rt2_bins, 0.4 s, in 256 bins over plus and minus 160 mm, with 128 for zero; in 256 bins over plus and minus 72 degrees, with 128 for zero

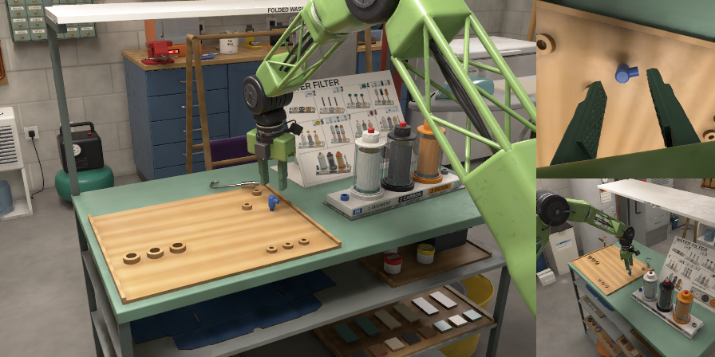R 943 185 76, 7 -8 -99, -80 -60 0, 44. Base. Camera -224 540 592, 89 -26 -38, -28 -96 0

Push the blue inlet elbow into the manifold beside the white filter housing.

0 129 127 120 118 120 128 147 128 128 128
